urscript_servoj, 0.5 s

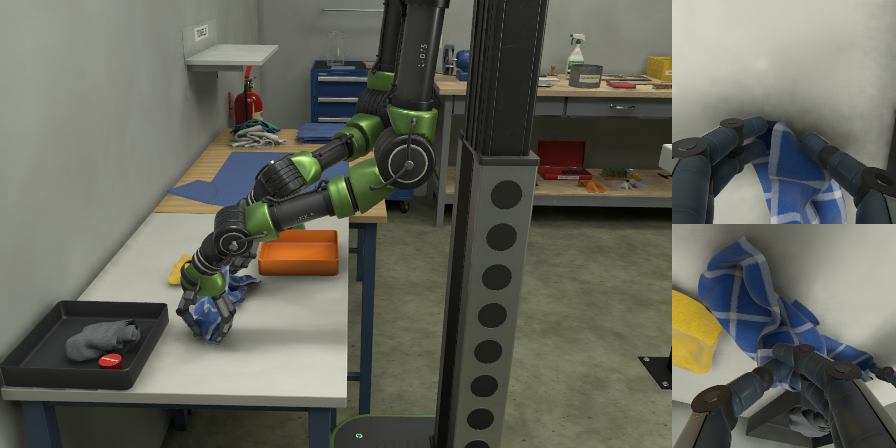R joints -48 2 77 -49 -74 -60, 451 44 87, 33 19 -93, -60 80 -5, 0, tips 0 -3 144, 12 -1 146, -12 3 147. L joints 3 -3 75 17 -35 155, 481 223 23, -1 0 -100, 98 -21 -1, 29, tips 0 24 145, 12 -22 147, -12 -23 147. Torso joints 824. Base. Camera 221 1305 686, 0 -93 -37, -100 -1 1
servoj([-0.8314, 0.0283, 1.3513, -0.8488, -1.2842, -1.0409]) # right
rq_move(255) # right
set_thumb([0.000, -0.003, 0.144]) # right
set_index([0.012, -0.001, 0.146]) # right
set_middle([-0.012, 0.003, 0.147]) # right
servoj([0.0491, -0.0465, 1.3011, 0.2901, -0.6061, 2.6971]) # left
rq_move(196) # left
set_thumb([0.000, 0.024, 0.145]) # left
set_index([0.012, -0.022, 0.147]) # left
set_middle([-0.012, -0.023, 0.147]) # left
set_torso([0.824])
set_base([0.000, 0.000, 0.0000])

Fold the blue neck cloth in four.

set_thumb([0.000, 0.015, 0.133]) # right
set_index([0.012, -0.016, 0.137]) # right
set_middle([-0.012, -0.016, 0.137]) # right
servoj([0.0454, -0.0366, 1.2818, 0.2912, -0.5952, 2.6969]) # left
rq_move(195) # left
set_index([0.012, -0.023, 0.147]) # left
